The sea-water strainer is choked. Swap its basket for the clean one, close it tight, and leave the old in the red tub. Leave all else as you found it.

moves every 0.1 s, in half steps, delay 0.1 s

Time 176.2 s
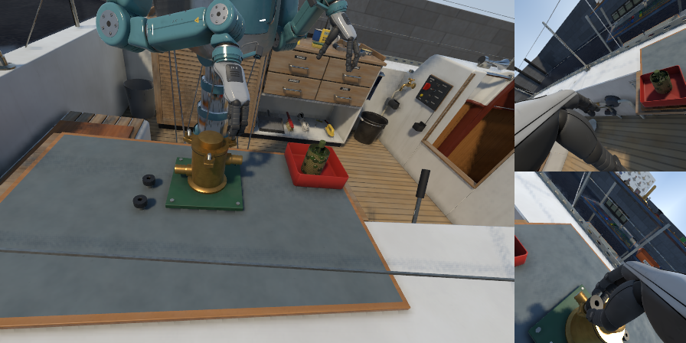C539 R496572371501600500521500402019t515529624i524564625m506564625e421542417 L572544458500600500426500568096t515512623i521394624m504394625e534547522

R500498500500516502500t500499500i500501500m500501500
R500500500500486500500t501499500i500502500m500501500
R500502500500456500500t501499500i500503500m500502500
R500502498500422502500t500498500i500503500m500503500e416462444
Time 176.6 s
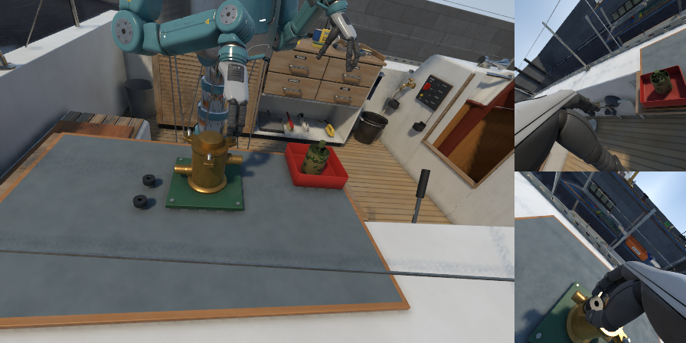C539 R496572371500600500514500401024t515527624i524566625m506566625e427545420 L572544458500600500426500568096t515512623i521394624m504394625e534547522

R500502498500398502500t500496500i500504500m500505500
R498500500500388500500t499495500
R500500502502386498500t500497500i500503500m501503500
R500500502502386500500t500499500
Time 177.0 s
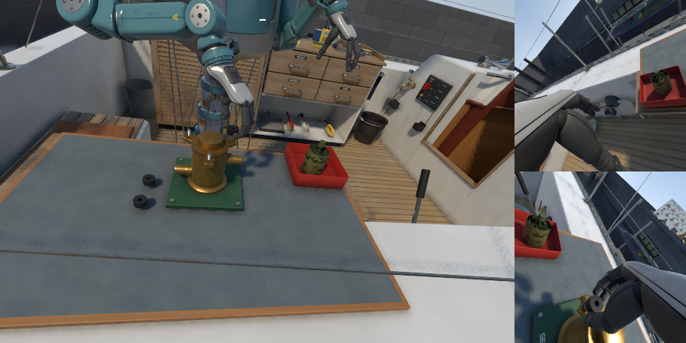C539 R496572371499600499577500436032t515523624i524570625m506571625e409533406 L572544458500600500426500568096t515512623i521394624m504394625e534546522

R500500500502390500500
R500500500502394500500e508406404
R498500496502398500500e530428420
R497500494502400500500
